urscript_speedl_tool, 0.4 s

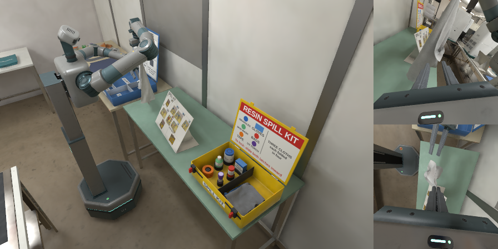R -357 727 1697, 4 100 3, 82 -5 56, 2. L -451 936 1805, 41 31 -86, -68 -52 -52, 40. Base. Camera 2094, -2 63 78, 100 4 0

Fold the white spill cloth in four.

speedl(in_tool([0.000, 0.000, 0.000, 0.00, 0.00, 0.00]), a=5) # right
rq_move(255) # right
speedl(in_tool([0.010, 0.018, 0.018, -0.24, 0.15, -0.56]), a=5) # left
rq_move(175) # left
set_base([0.000, 0.000, 0.000])
